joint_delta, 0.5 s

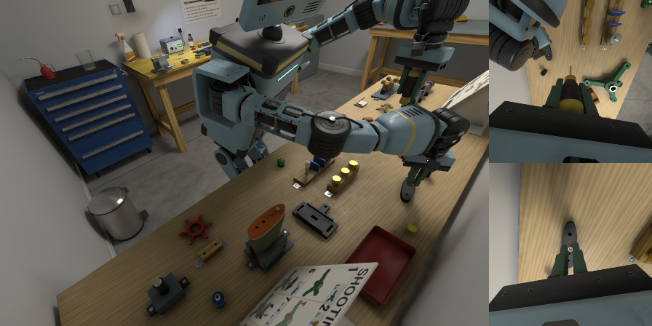R joints 102 7 -82 49 78 -90 117, 631 -88 65, 0 -1 -100, -97 -24 0, 10. L joints 140 5 -103 64 -60 94 122, 530 4 313, 0 -1 -100, -90 44 0, 29. Torso joints 451. Base. Camera 483 -773 619, -46 61 -65, 84 53 -9

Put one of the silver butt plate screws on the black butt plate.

R492511500504496507492498 L500500500500500500500471 B500500500
